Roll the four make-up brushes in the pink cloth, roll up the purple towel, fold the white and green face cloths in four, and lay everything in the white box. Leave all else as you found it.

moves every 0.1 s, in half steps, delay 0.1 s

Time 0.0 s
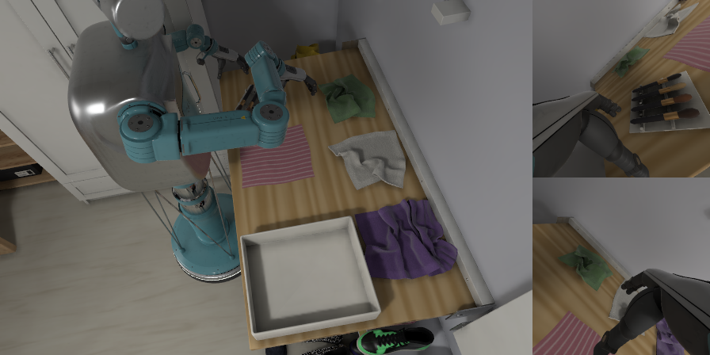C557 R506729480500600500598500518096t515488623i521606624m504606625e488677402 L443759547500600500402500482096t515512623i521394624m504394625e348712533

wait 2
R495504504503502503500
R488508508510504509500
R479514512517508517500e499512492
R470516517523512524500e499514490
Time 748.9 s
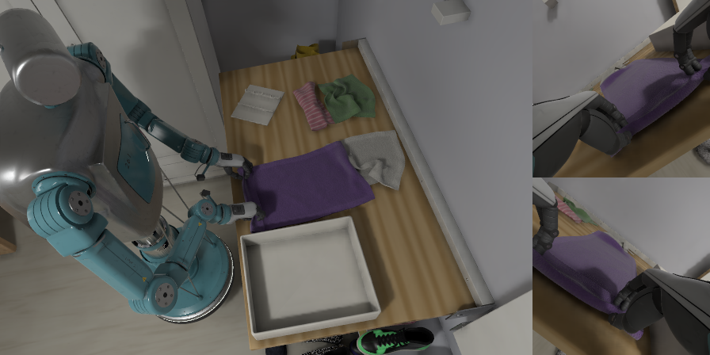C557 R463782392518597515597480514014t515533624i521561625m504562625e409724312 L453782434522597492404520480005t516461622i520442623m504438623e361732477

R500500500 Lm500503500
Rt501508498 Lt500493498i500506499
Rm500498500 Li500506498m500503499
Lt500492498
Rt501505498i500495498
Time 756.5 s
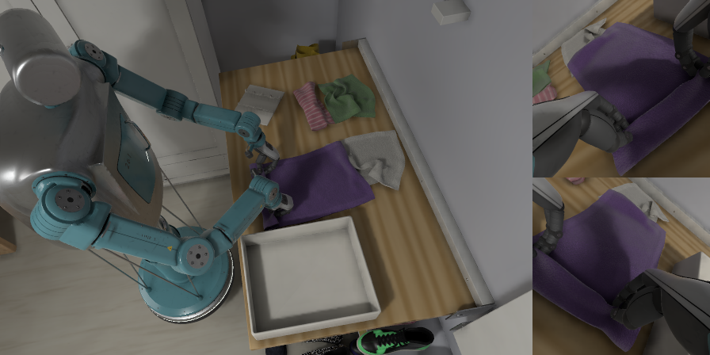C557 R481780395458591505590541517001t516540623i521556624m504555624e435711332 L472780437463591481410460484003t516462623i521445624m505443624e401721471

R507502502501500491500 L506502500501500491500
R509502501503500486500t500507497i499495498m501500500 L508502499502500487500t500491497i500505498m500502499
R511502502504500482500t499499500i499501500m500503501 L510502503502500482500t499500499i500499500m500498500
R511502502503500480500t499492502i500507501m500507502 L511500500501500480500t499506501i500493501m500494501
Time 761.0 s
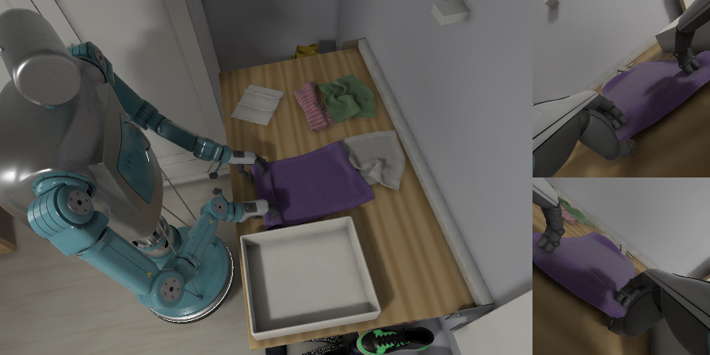C557 R474782393521597515596477515030t515525624i521569625m504570625e413723316 L465782436525596493405523480030t515475624i521430625m504429625e368733475

R506500500501500497500t500504499i500497500m500499500 L505500502499500498500t500496499i500503499m500502499
R506500500t500504500m500496501 L505500502t500498500i500503500m500502500
R504500501i500496500 L504500501501500497500t500496500i500504500m500504500e506498504
R505500502501500497500t500502501i500497501m500496501 L506498500501500497500t500497501i500503501m500504501
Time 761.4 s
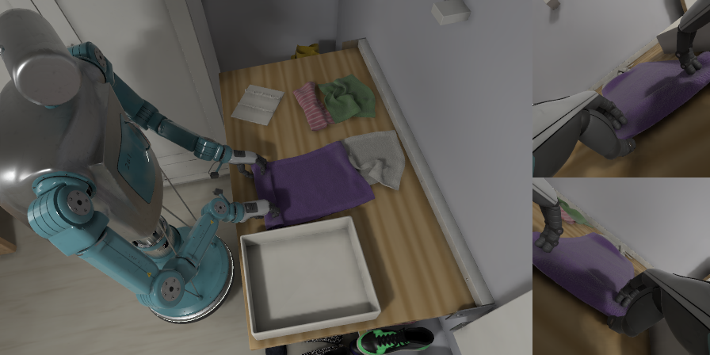C557 R475782393522596516596476515024t515528624i521567625m504568625e414724316 L466782436526596492405524479026t515473624i521432625m504431625e369732475

R504500501t500503501i500497501m500495500 Lt500496500i500504500m500504500
R503500501t500501500i500498500m500498500 L504500501499500498500t500496500i500505500m500504500
R503500501499502498500t500507498i500496499m500497499 Lt500499500i500502500m500501500
Rt501513496i500491497m500494498 Lt500493498i500505498m500502499
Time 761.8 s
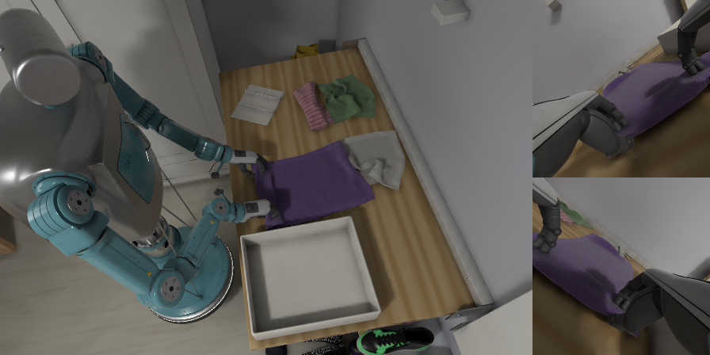C557 R476782393523596516596474514018t515531624i521563625m504564625e413724316 L467782436528596493406526480018t515469624i521437625m504436625e369732475

R500500500500500500500t501516495i500490497m500494498 Lt501487496i499508497m500504498
Lt501485495i499509497m500505498
Rt501507498m500497499 Lm500504499
Rt500505499i499496499 L500500500
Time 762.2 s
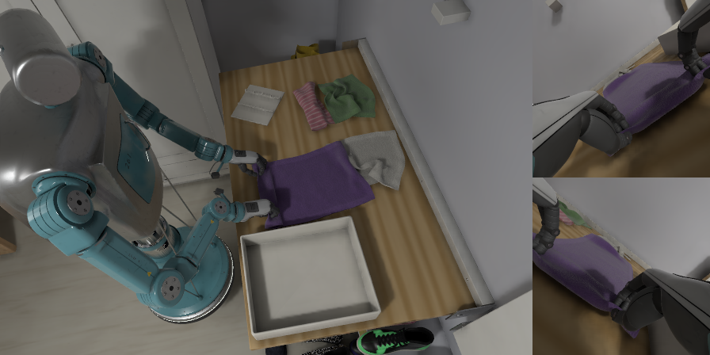C557 R476782393524596516596474514004t516540622i521558624m504560624e413724316 L467782436528596493406526479004t516461622i520443623m504439623e369732475

hold
Rt501508497i499494498m500496499 Li500505499m500502500
R500502500t501509497i500493498 Lt501493498
Rm500496499 Lt501492498
Li500506498m500502499
Rt501509497i500493498m500496499 Lt501491497m500503499
Li500507498
Rm500496499
Rt501510496i499492497 Lt500491497m500502500
Rm500495498
Lt500490497
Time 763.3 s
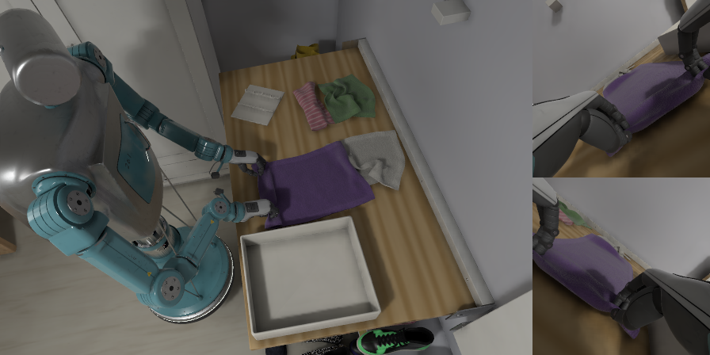C557 R476782393524596516596474514003t516540623i521557624m504558625e413724316 L467782436528596493406526479003t516460623i521443624m504442624e369732475

R493502498 L495500498i500508497m500502499
R482502496 L484500497m500503499
R468502494500498500500 L471500496500502500500t500489496
R459500493501496502500e487498481 L461500493
R457500494e489496481 L461498493501504502500
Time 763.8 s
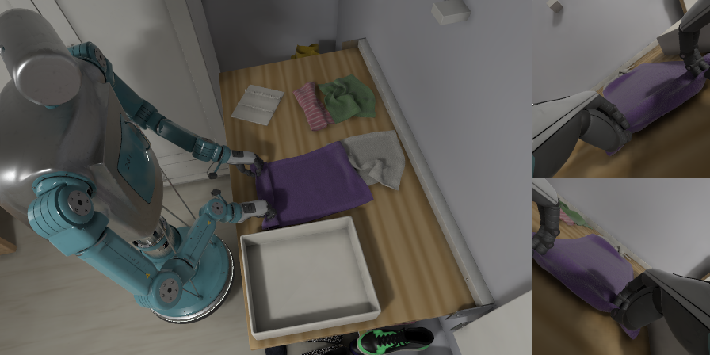C557 R471782393523596516595474515003t516540623i521557624m504558624e411724313 L463782436528596492405526480002t517460623i522443624m504443624e365732476

R464500494499498503500e489498483 L466498493
R471498496499498504500 L473498495501502504500
R477496495498498505500 L480496497499502504500
R486494497498498505500 L489494498500502506500
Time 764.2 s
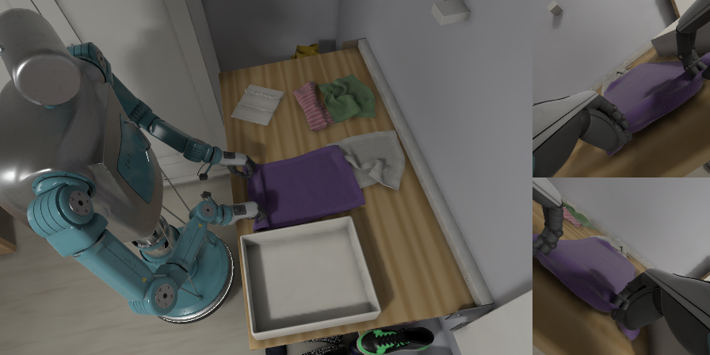C557 R464781391521597516596477517002t516540622i521557624m504556624e409724311 L455781434525596492405524482002t517460623i522443624m504443624e361732477

R494494500498498507500t501510497 L494494500501500508500
R503490503498500511500 L504488501498500511500
R514482503498502518500 L515482505496500518500
R521476505497500522500t501511496 L520478508495500523500
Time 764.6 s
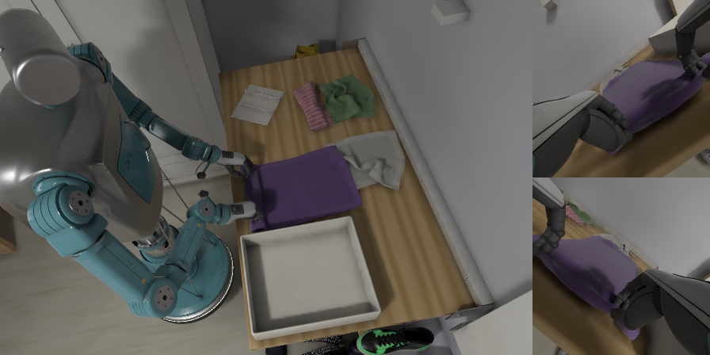C557 R464779391513598515597485517001t516540623i521557624m504556624e412722311 L456779434517598491403515482002t517460623i522443624m504443624e365732479

R524476506496500525500 L522478507495500523500
R524480508496500525500 L525480506495500523500
R526482508495500523500 L526482508497500522500
R528484507495500523500 L528484507497500522500
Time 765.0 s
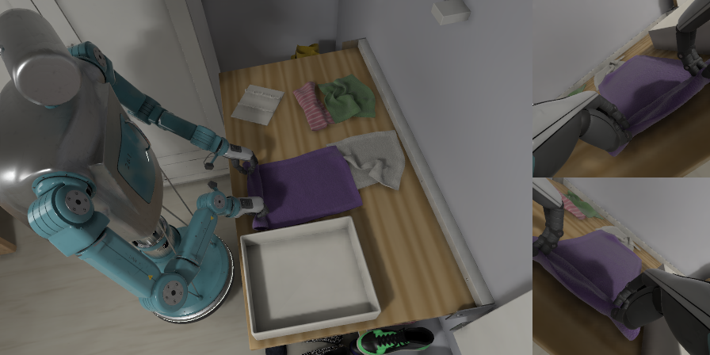C557 R467775393497599512598500518001t516540623i521557624m504556624e420719314 L459775436503599488402500482002t517460623i522443624m504443624e375730479

R530488506497500522500 L530488506495500523500
R531494508497500522500 L532492508495500523500
R532500508497500520500 L533498509497500520500
R532502508497500520500 L532502508497500520500
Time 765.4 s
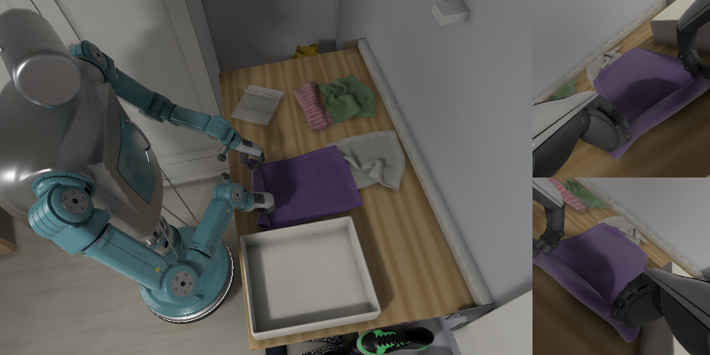C557 R474773394480598509597518517001t516540623i521556624m504556623e427716319 L466773437485598485403482482002t516460623i522444624m504443624e386727477

R532504508496500518500 L533506509497500520500
R533506509495500517500 L532508508498500518500i499508498
R531510508497500516500 L529510509497500514500
R527514505498500513500 L526512508498500511500
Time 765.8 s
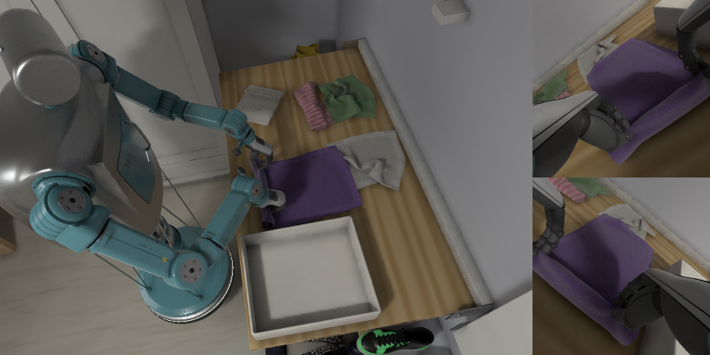C557 R479774396469595507594530517001t516540623i521556624m504556623e433713327 L471774438473595483406470483002t516461623i522444624m504443624e396724474

R525518506500500511500 L526518508498500511500i499508497m500502499
R521518505498500507500 L521520505499500509500t501488496
R516518503499500504500 L516518503
R509512501499500503500 L509512501501500502500
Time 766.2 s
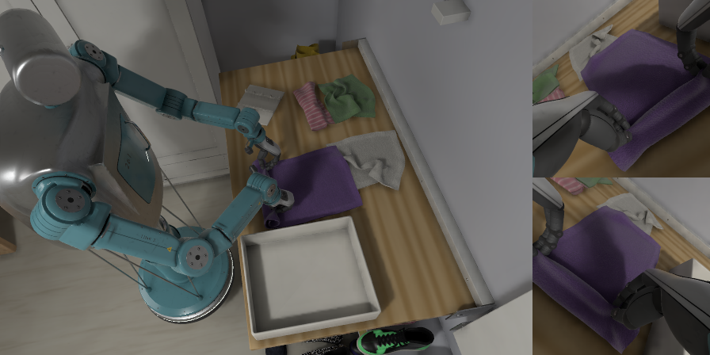C557 R484778397462592506591537517001t516540623i521556624m504555623e435712333 L475778440466592482409463483002t516461623i521444625m504444624e401721471

hold
hold
Li499509497m500503499
hold
hold
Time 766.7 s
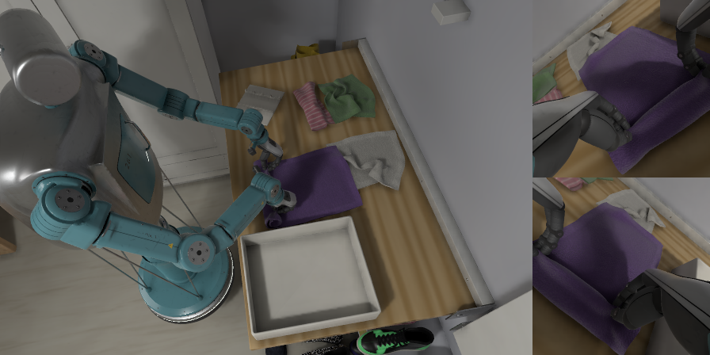C557 R484779397461592505591538516001t516540623i521556624m504556623e435711334 L476779440466592482409463483002t516461624i521444625m504444624e402720471

R504500501501500496500 L503500501501500496500m500502500
R507502502502500493500 L507500502500500494500
R510502503502500489500t500507498i500495499m501499501 L509502501500500489500t501492497i500506498m500501500
R512500504503500486500t500498500i500501500m500503501e498500488 L511500502501500485500t500500499i500500499m500498501
R512500504505500483500t499491501i500506501m500507501 L511500500502502482500t500508501i500494501m500493501
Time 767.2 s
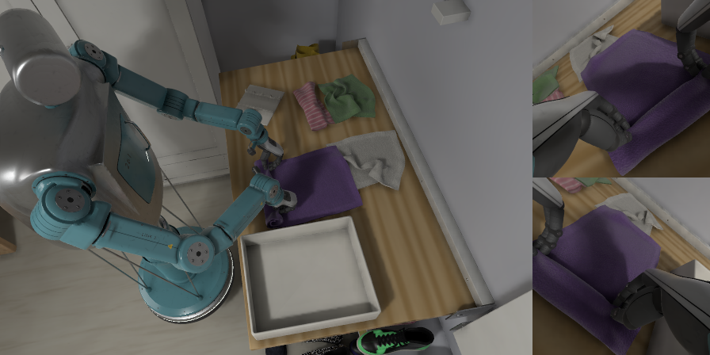C557 R486779397467594507593532517001t516540623i521557625m504556624e435712333 L478779440471594482407468483002t516461624i521444625m504444624e400721472

R511500502504500482500t499493501i500504501m500505501 L509500501503502484500t499506501i500495501m500496501
R508498499502500482500t499488501i500509501m500508501 L508498499503500484500t500511501i500490501m500492500
R506494500502498482500t500495500i500503500m500503500 L506496500502500482500t500504500i500497500m500498500e485506512
R503488503502498482500t500492500i500507500m500507500 L504488501502500482500t500507500i500493500m500493500
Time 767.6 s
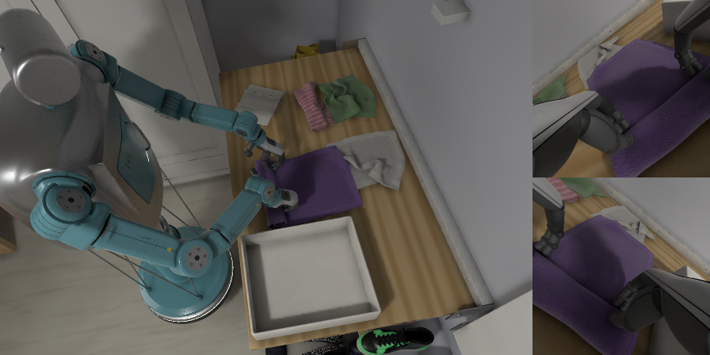C557 R489779398479597509596520518019t515530624i521564626m504564625e433713330 L480779440483597484403480483018t515470624i521436626m504437625e397723473

R503484501502500482500t500499500i500501500m500502500 L503482503504500482500t500501500i500499500m500498500
R502480499503502484500t500494500i500507500m500507500 L500480500505500483500t500506500i500494500m500493500
R497480499503502484500t500498500i500502500m500502500 L497480499503500484500t500502500i500499500m500498500
R488480496503500484500t500493500i500507500m500507500 L490480497503498484500t500507500i500493500m500493500
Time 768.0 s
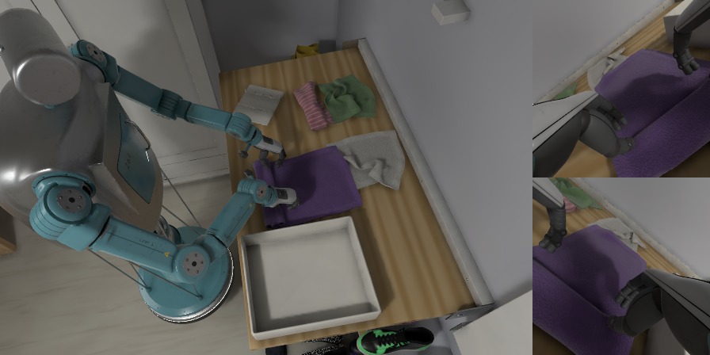C557 R490775398491599511598507518029t515525624i521569625m504569625e431714326 L481775441495599487402493483027t515474624i521432626m504432625e393725476

R478480493503502484500t501498500i500502500m500502500 L479480495503498484500t500502500i500498500m500499500
R469480490503502486500t501495500i500505500m500505500 L469480490502498487500t500506500i500494500m500495500
R466480489503502486500 L464480489502498487500
R468484488502502489500 L468484488502498489500
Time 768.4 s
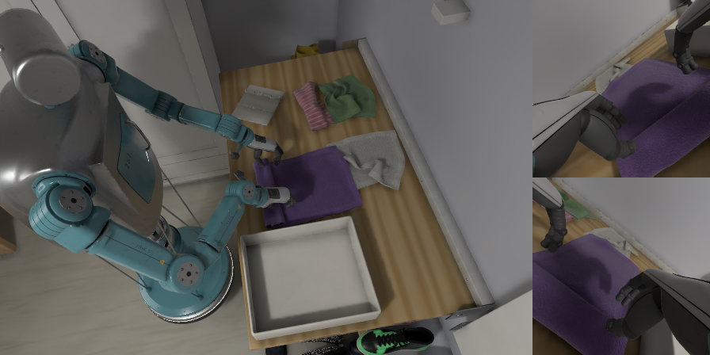C557 R484770396503599513598494517039t515520624i521574626m504574625e426717320 L476770439507599489402505481038t515480624i521426626m504426625e385728477

R474488492 L474488492502500493500
R485494495499500498500 L486494497501500496500
R496498499499500498500e502496495
R500500500
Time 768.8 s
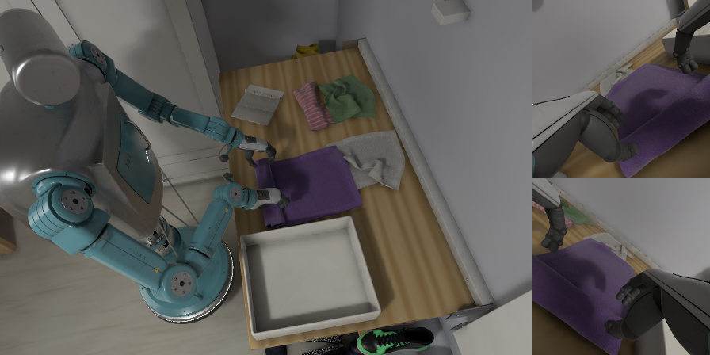C557 R481769395507599514598491516041t515519624i521575626m504575625e424717317 L473769438511599489402509481041t515481624i521425626m504425625e381729477

hold
hold
R490502497501500496500m500499500 L490502497501500496500
R480506497502500489500i500499500m501500500 L481506494503498490500t500498500i500501500
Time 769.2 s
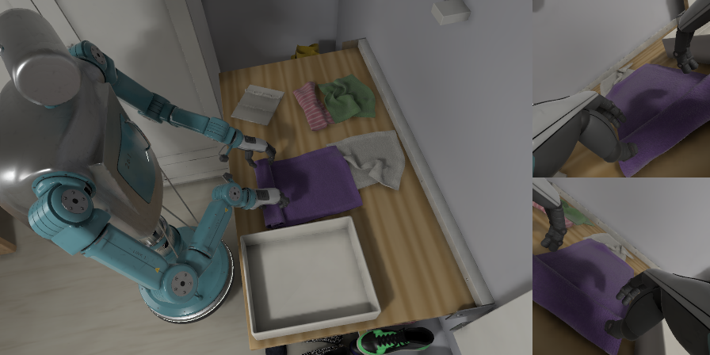C557 R481769395507599514598491516041t515519624i521575626m504575625e424717316 L473769438512599489402510481041t515481624i521425626m504425625e380729477

R468510494503502484500t500504500i500497500m500499500 L470510494503498484500t500499500m500501500
R464514494503502480500t500502501m500498500 L468512492503498480500t500498500i500502500m500502500
R470518494504502482500t500503500 L473516495504498482500t500496500i500503500m500501500
R480520497503502484500t500507499i500495499m500496499 L480520497503498484500t500498500m500502500
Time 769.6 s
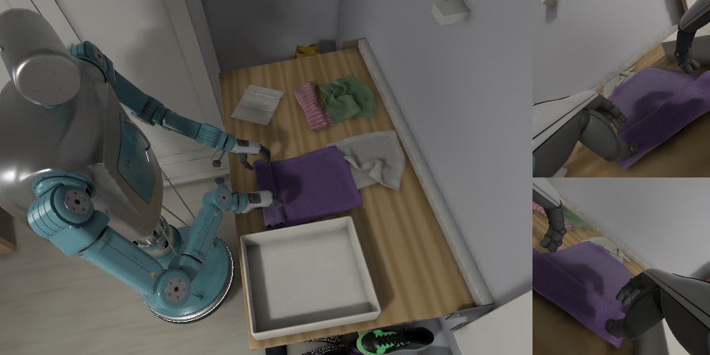C557 R475771394519597516597478515037t516521624i521573626m504574625e416721313 L467771437523597492404521480038t515480624i521426626m504426625e370732477

R490522497502502489500t500501500i500498500m500499500 L491524499502500489500t500497500i500503500
R496526499501500491500i501500500m500499500 L496528499501500491500t500500501i500501500m500502500
R498532501500500494500 L500532500502500493500t500500501e494502494
R501534502501500496500i500501500 L500534500502498495500t500501500e495502493
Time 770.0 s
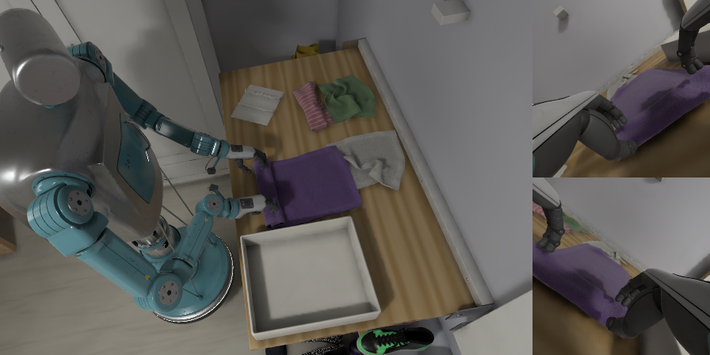C557 R474776393527595517595471514033t515523624i521571625m504572625e412724314 L466776436531595493406529480034t515477625i521429626m504428625e366733475

R500530500501500497500 L502530499
R502524499 L500524500499500498500
R502514499 L500512500
hold
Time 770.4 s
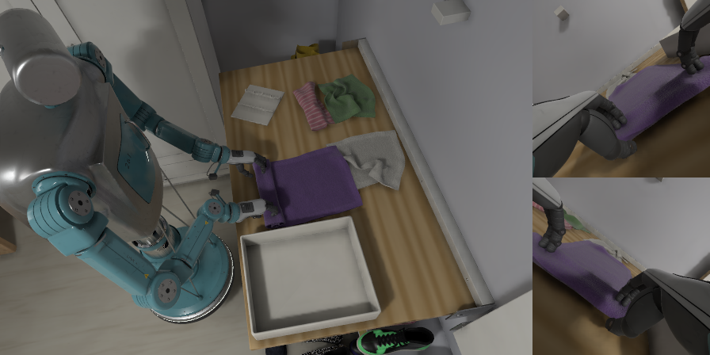C557 R474782394529594517594469514034t515522624i521571625m504572625e410725316 L466782436533594494407531480034t515478624i521429626m504429625e366733474

hold
R500500500
Rm500499500
Rt500502500i500499500m500499500 L503500501t500497500i500503500
R502500499499502498500t500506499i500496500 Lt500493499i500505499m500502500
R503500501t500503500m500496500 L503500501t500499500i500501500m500501500
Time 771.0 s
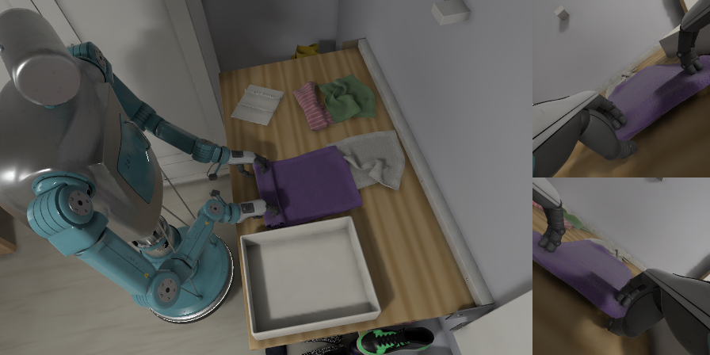C557 R474782393529594517594469513032t515524624i521570625m504571625e410725316 L466781436533594494407531480030t515476624i521431625m504429625e366733474

R503500501t500504500i500498500m500499500 L504500501t500496499i500503499m500502500
R504498501501500497500t500500501i500498500m500499500 L505500502501500497500t500499500i500502500m500502500
R504498501t500499500i500499500 L507500502t500499500i500501500m501500500
R504498501t500505499i500496499m500498500 Lt500496500i500502500m500501500
